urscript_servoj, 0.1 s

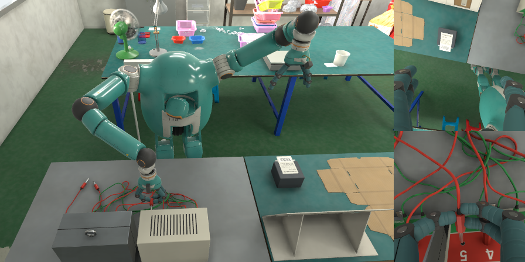R joints 100 56 -98 91 95 -66 -25, 536 -192 110, 10 -1 -100, 18 98 1, 5, tips 0 -12 128, 12 8 130, -12 13 130. L joints 154 84 -112 79 -57 115 -66, 398 383 521, 0 0 -100, 0 -100 0, 126, tips 0 75 145, 12 -74 147, -12 -74 147. Torso joints 471. Base. Camera 1204 -163 1052, -74 17 -65, 21 98 2
servoj([1.7510, 0.9759, -1.7034, 1.5798, 1.6515, -1.1438, -0.4417]) # right
rq_move(244) # right
set_thumb([0.000, -0.012, 0.128]) # right
set_index([0.012, 0.008, 0.130]) # right
set_middle([-0.012, 0.013, 0.130]) # right
servoj([2.6943, 1.4655, -1.9587, 1.3716, -0.9972, 2.0104, -1.1572]) # left
rq_move(0) # left
set_thumb([0.000, 0.075, 0.145]) # left
set_index([0.012, -0.074, 0.147]) # left
set_middle([-0.012, -0.074, 0.147]) # left
set_torso([0.471])
set_base([0.000, 0.000, 0.0000])

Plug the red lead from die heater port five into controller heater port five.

servoj([1.7241, 0.9541, -1.7042, 1.5463, 1.6358, -1.1227, -0.4594]) # right
rq_move(255) # right
set_thumb([0.000, 0.011, 0.111]) # right
set_index([0.012, -0.011, 0.116]) # right
set_middle([-0.012, -0.008, 0.117]) # right
servoj([2.6946, 1.4668, -1.9587, 1.3720, -0.9968, 2.0108, -1.1573]) # left
